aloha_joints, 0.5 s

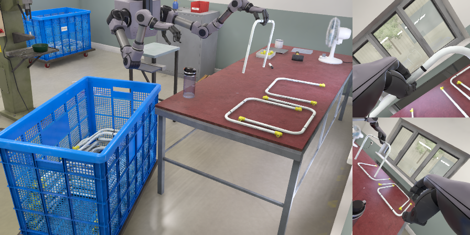R joints 44 12 124 44 -102 -2, 569 -200 1095, 37 26 -89, 73 51 46, 40, tips 15 19 125, 23 74 125, 5 74 125, -13 75 121, -34 75 110. L joints 68 19 70 10 -71 1, 753 459 1153, 50 9 -86, -85 -16 -50, 0, tips 15 -45 123, 21 -52 125, 5 -46 124, -11 -48 120, -31 -60 109. Torso joints 325. Base. Camera 1922 -1559 1522, -63 65 -43, 71 71 3
[1.194, 0.330, 1.215, 0.172, -1.245, 0.011, 0.00, 0.015, -0.045, 0.123, 0.021, -0.052, 0.125, 0.005, -0.046, 0.124, -0.011, -0.048, 0.120, -0.031, -0.060, 0.109, 0.776, 0.214, 2.156, 0.766, -1.774, -0.028, 0.41, 0.015, 0.019, 0.125, 0.023, 0.074, 0.125, 0.005, 0.074, 0.125, -0.013, 0.075, 0.121, -0.034, 0.075, 0.110, 0.325, 0.000, 0.000, 0.000]

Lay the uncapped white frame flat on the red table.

[0.999, 0.260, 1.281, 0.078, -1.119, 0.085, 0.00, 0.019, -0.073, 0.108, 0.019, -0.027, 0.111, 0.005, -0.038, 0.119, -0.011, -0.046, 0.120, -0.032, -0.059, 0.109, 0.777, 0.212, 2.156, 0.765, -1.773, -0.028, 0.42, 0.015, 0.019, 0.124, 0.022, 0.074, 0.125, 0.005, 0.073, 0.125, -0.013, 0.074, 0.122, -0.034, 0.075, 0.110, 0.326, 0.000, 0.000, 0.000]
